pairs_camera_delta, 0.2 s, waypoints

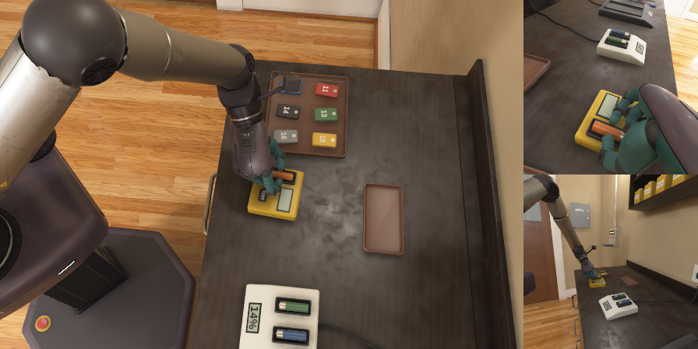R 37 6 903, 45 45 77, -16 89 -42, 8, tips 18 30 106, 19 61 108, 6 44 64, -10 42 58, -22 42 53. Camera 849, -1 -42 -91

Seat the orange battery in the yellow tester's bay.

position x=+0 y=+0 z=+1 rotation rx=+0.0 ry=-0.1 rz=-0.7 grip=+2 thumb thumb_x=+0 thumb_y=-2 thumb_z=+1 index index_x=+0 index_y=+1 index_z=+0 middle middle_x=+0 middle_y=+0 middle_z=+0 ring ring_x=+0 ring_y=-1 ring_z=+0 little little_x=+1 little_y=-1 little_z=+1
